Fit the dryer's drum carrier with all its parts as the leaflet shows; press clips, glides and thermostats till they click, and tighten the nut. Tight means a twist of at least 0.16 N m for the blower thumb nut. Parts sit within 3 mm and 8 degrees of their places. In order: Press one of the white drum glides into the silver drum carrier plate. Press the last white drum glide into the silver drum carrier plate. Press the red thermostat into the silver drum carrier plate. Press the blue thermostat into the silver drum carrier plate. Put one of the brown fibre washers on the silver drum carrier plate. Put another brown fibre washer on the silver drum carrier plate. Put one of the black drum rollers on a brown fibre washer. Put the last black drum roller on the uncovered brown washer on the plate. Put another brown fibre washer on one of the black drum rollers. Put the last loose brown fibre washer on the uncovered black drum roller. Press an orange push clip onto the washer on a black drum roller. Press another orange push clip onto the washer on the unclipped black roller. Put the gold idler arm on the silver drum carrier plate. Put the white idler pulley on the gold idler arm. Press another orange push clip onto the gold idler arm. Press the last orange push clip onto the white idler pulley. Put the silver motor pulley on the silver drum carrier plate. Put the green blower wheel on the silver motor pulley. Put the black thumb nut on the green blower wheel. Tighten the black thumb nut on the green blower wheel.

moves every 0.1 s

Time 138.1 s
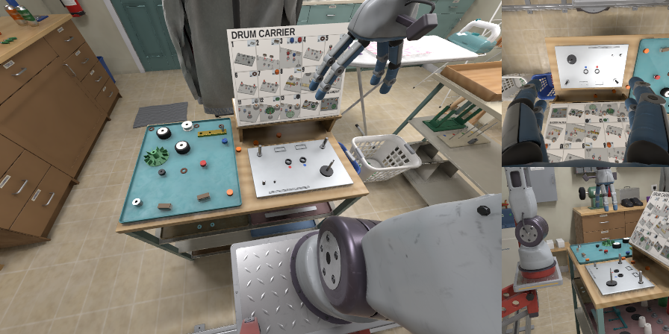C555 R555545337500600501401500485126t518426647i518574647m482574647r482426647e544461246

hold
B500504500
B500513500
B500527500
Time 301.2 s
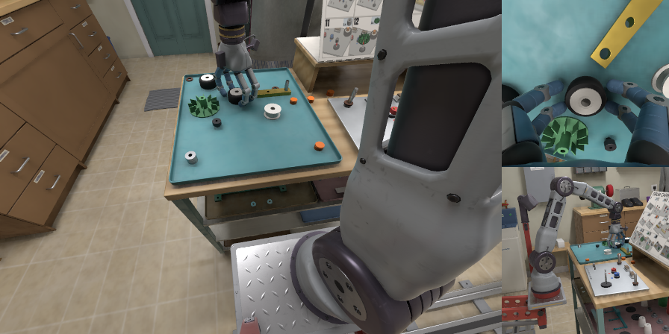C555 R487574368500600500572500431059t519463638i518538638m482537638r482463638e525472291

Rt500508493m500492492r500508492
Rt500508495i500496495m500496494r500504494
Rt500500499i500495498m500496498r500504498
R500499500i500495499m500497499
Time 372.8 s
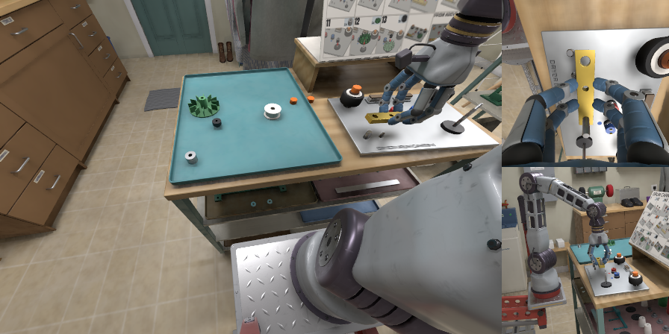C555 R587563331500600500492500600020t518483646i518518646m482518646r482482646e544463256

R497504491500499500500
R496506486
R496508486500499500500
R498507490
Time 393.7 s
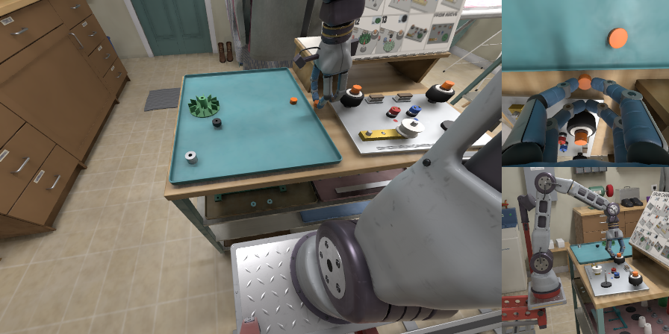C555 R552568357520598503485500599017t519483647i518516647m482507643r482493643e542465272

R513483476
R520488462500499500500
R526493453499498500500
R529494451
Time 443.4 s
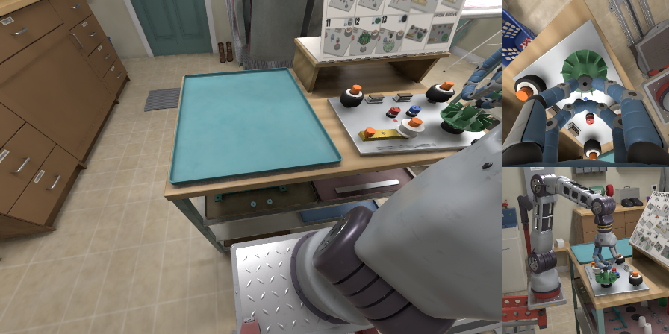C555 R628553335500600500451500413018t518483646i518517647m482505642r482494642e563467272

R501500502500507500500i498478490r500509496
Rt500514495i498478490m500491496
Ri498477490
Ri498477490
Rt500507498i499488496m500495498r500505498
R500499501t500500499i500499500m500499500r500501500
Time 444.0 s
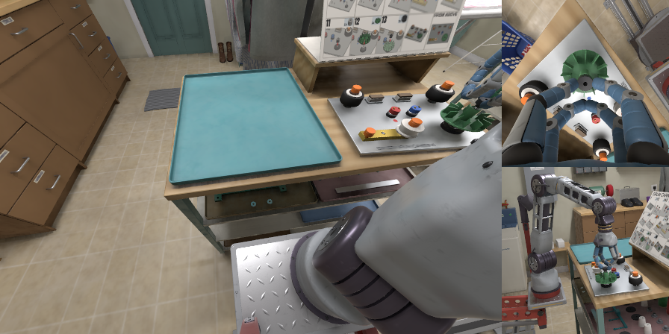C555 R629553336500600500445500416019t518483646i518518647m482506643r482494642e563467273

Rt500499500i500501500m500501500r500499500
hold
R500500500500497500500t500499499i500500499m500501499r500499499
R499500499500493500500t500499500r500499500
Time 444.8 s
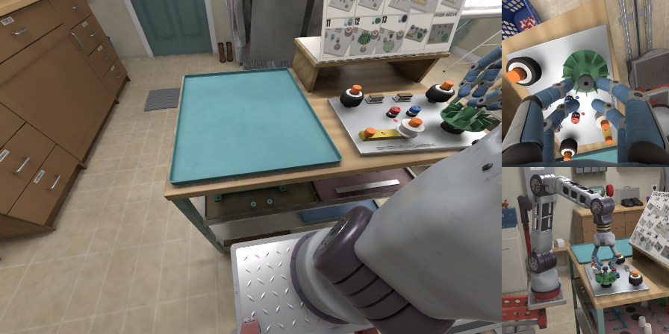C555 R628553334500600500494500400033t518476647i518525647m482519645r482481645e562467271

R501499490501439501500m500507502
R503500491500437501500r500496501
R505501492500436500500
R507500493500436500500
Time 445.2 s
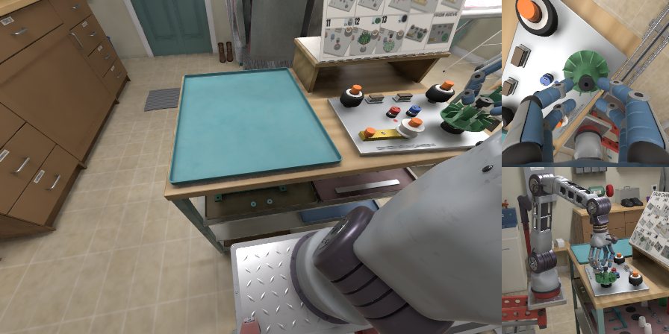C555 R629553330500600500573500432033t518476647i518525647m482524647r482476646e561466270

R508500494500436500500
R509500497500437500500
R510500499500437501500
R510500501500436501500
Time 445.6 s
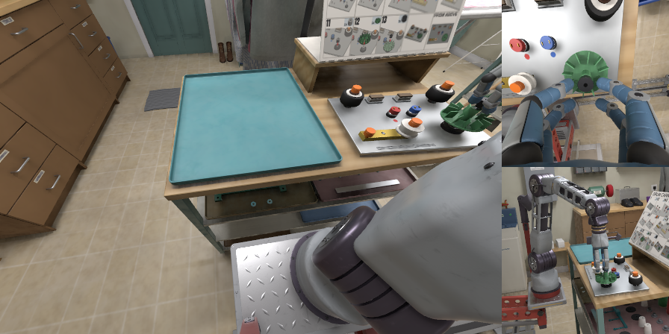C555 R633553329500600500599500514033t518476647i518525647m482524647r482476646e563467270

R510500503500436500500
R508500504501436500500
R507501506500437500500
R506500508500437500500
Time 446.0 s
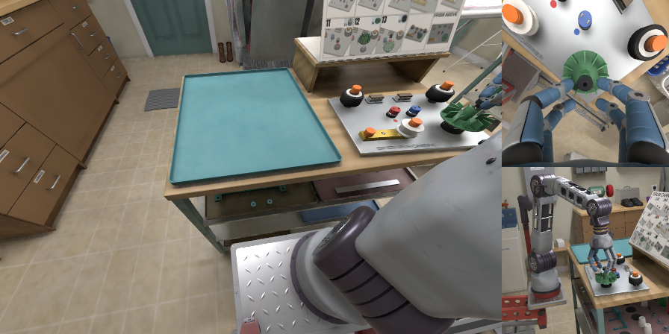C555 R636553330500600500560500580033t518476647i518525647m482524647r482476646e566468272

R504500510500436500500
R501500510500436501500
R499500510500437501500
R497500509500437500500
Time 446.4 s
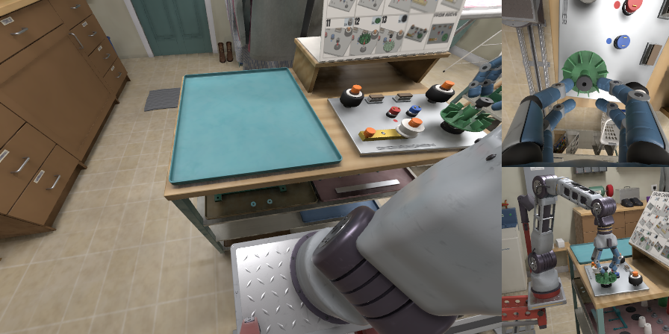C555 R637553334500600500476500597033t518476647i518525647m482524647r482476646e568469275

R495500508500436500500
R493500508500436500500
R492500506500437501500
R491500504500437501500
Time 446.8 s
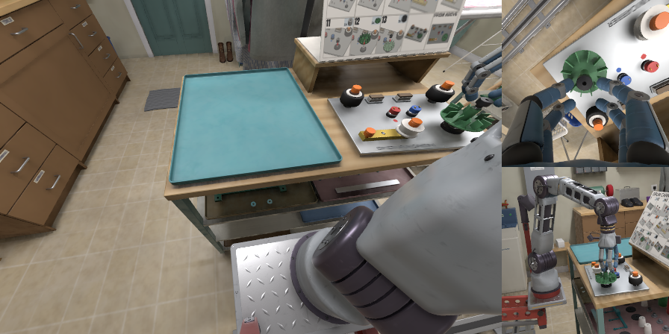C555 R634553337500600500409500543033t518476647i518525647m482524647r482476646e567469275

R492500502501443500500
R493500500501455500500
R495500499500470500500
R498501500500484500500
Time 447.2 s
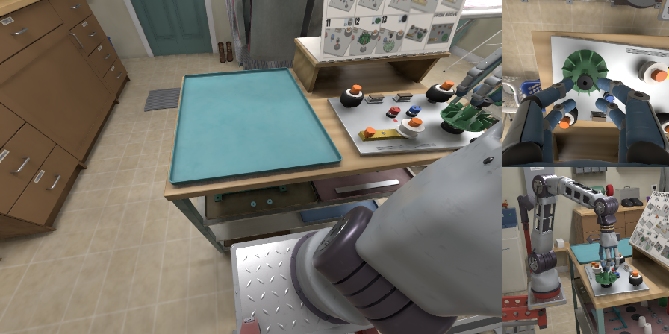C555 R631553338501600500403500476033t518476647i518525647m482524647r482476646e565468275

R499501500500493500500
hold
hold
hold
Rt500504500i500497500m500496500r500503500
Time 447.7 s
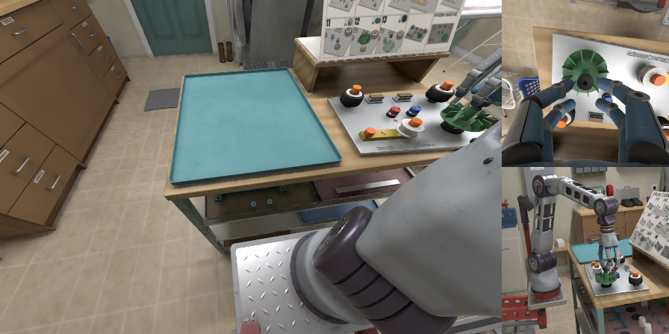C555 R631553338500600500404500473033t518476647i518525647m482524647r482476646e565468274

R501501499t500505500i500495500m500495500r500504500
Rt500505500i500495500m500495500r500505500
R500500500t500505500i500495500m500495500r500504500
Rt500504500i500495500m500496500r500504500
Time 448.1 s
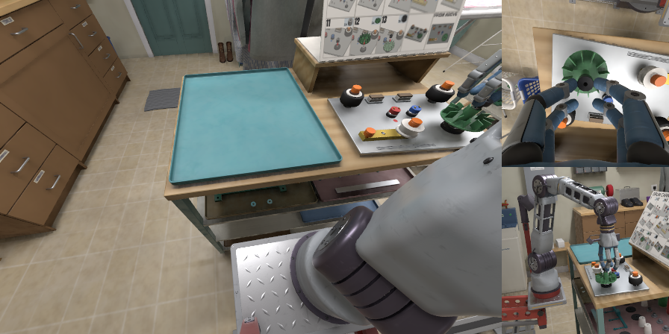C555 R631553338500600500404500473022t518482647i518520647m482518647r482481646e565468274

R500499500500502500500t500503499i500496499m500496499r500503499
R502500500500512500500t500510496i500485494m500486494r500514495
R504500500500524500500t500518491i500474488m500476488r500524489
R507500500500541500500t500520490i500472486m500476487r500524488
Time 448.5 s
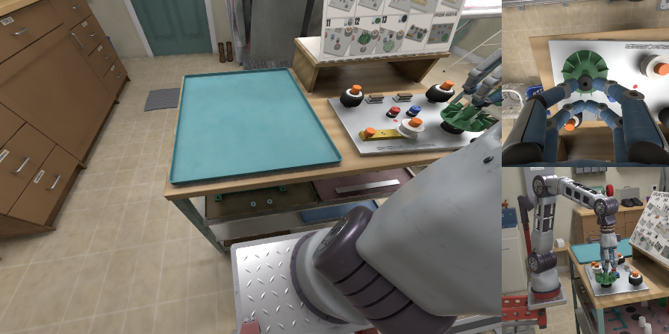C555 R632553338500600500400500495018t518484646i518517646m482505641r482494642e566468275

R509499499500554500500t500520491i500472487m500484492r500516492
R509499497500562500500t500519492i500474488m500487494r500514494
R508499495499563500500t500518493r500513494
R507499493499564500500t500517493i500475489m500488495r500512494
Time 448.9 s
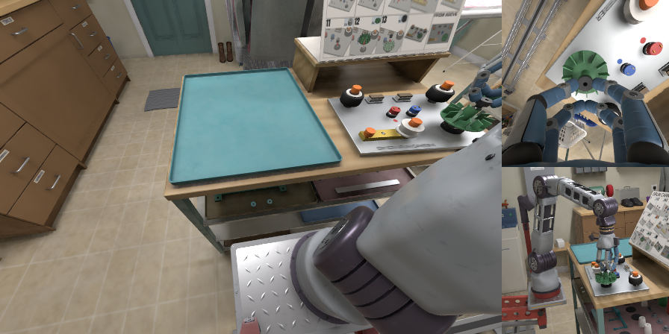C555 R636554336500600500431500572018t518484646i518517646m482505642r482494642e568469275

R505499492500564500500t501516493i500478490m500490495r500510495
R503499491500564499500t501514495i500481493m500493497r500507497
R501499490500563499500t500512495i500483494m500495498r500505498
R498500490499563500500t500511496i500485495m500496499r500504499
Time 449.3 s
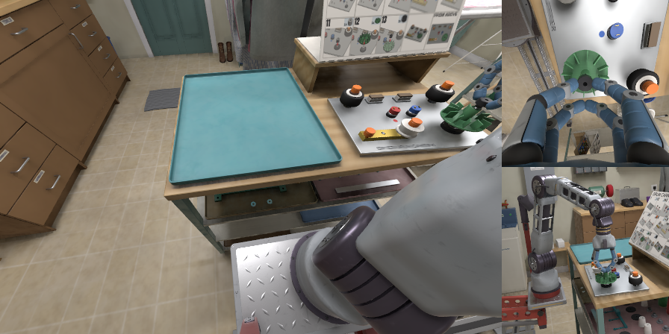C555 R637553332501600500512500599018t518483647i518517646m482505642r482493643e567468274

R496500491500564500500t500510496i500487495m500498499r500502499
R494500492500564500500t500509497i500488496m500499500r500501500
R493500493500564500500t500508497i500490496m500501500r500499500
R491500495500563500500t500507498i500491497m500502501r500498501
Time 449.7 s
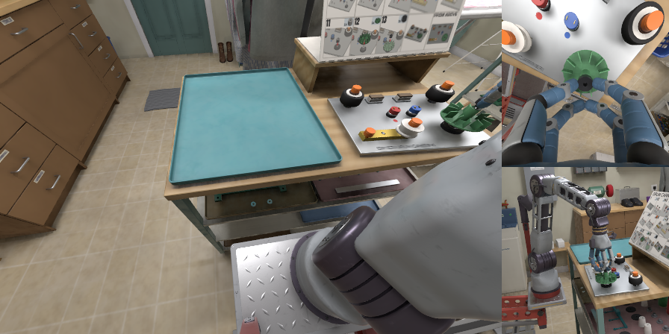C555 R635553329500600500585500552019t518483647i518518646m482506643r482492644e565467271

R490500497500563500500t501506498i500492498m500503501
R490500500499564500500m500502501
R490500502499564500500i500491497r500499500
R491500504500564499500i500492497m500501500r500498500
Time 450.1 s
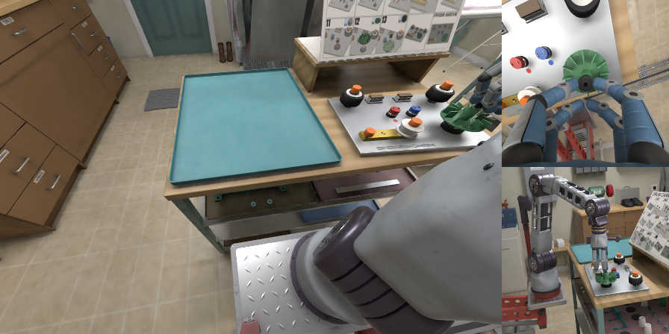C555 R631553329500600499594500467019t518483647i518518647m482508644r482490644e562467270

R492500505500563499500t500505498m500501500
R493500507500563500500
R495500509500563500500t500507497i500490496m500498499r500502499
R497500510500564499500t500509496i500486495m500495498r500505498
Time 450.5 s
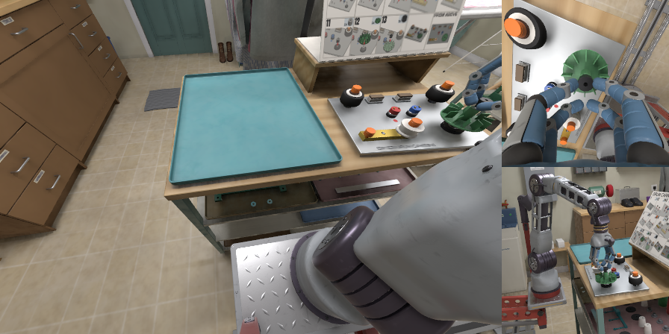C555 R628554332500600500534500406019t518484646i518518646m482508644r482490644e561466270

R499500510500563499500t500510496i500484494m500493497r500507497
R500500509500556500500t500511495i500483493m500493497r500507497
R501500507500547500500t501511496
R502500506500536500500r500505498
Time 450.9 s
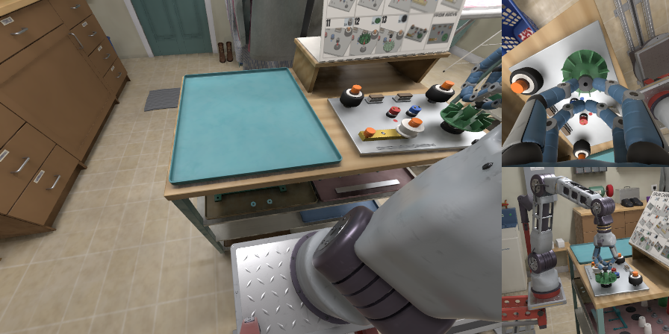C555 R628554335500600500462500408018t518484646i518518646m482505642r482493643e563467272

R502500504500527500500
R502500502500515500500
Rt500510496i500484494m500496498r500504498
hold
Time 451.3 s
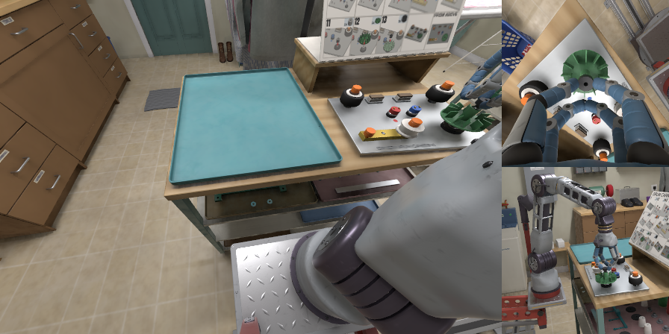C555 R629554336500600500445500416018t519484646i518518646m482506643r482493643e563467273

Rt500509497i500485495m500497499r500503499
hold
R500499500t500505499i500492498m500499500r500501500
Rt500500499i500499500m500499500r500501500
R500499500t500499500i500501500m500500499r500500499
R500499500m500501499r500499499
R500499500500498500500t500499500r500499500
R499500499500494500500i500501499m500502500r500498500
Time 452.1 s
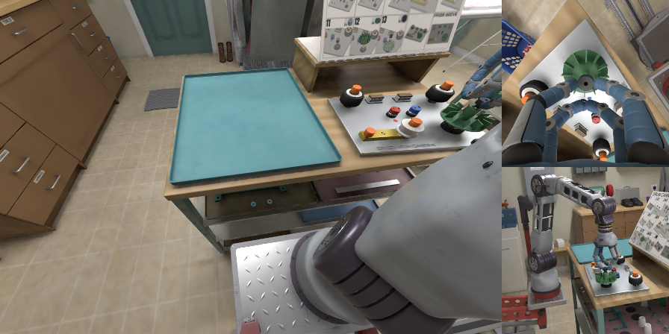C555 R629553336500600500446500416022t519482647i518520647m482507642r482491643e563467273

R499500497500483500500t500496500i500505500m500506501r500495501
R498500495500468500500t500494500i500507500m500513503r500489503
R498500493500454500500i500505500m500514503r500488503
R499500491500444500500i500501500m500511503r500490503
